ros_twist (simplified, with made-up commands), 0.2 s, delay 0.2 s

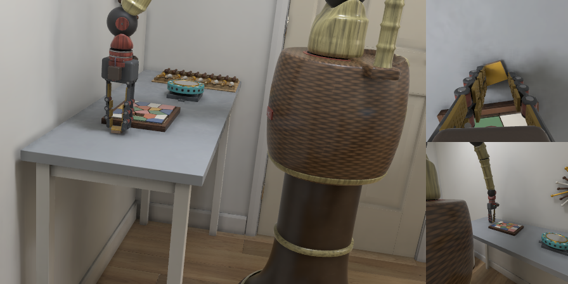R 644 11 32, 0 0 -100, 93 -36 0, 37. Base. Camera 601 1467 457, -15 -94 -30, -99 13 10

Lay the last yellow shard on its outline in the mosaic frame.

twist: {linear: {x: -0.011, y: -0.026, z: 0.026}, angular: {x: 0.00, y: 0.02, z: -0.76}}
gripper: {position: 0.034}
cmd_vel: {linear: {x: 0.000, y: 0.000}, angular: {z: 0.00}}
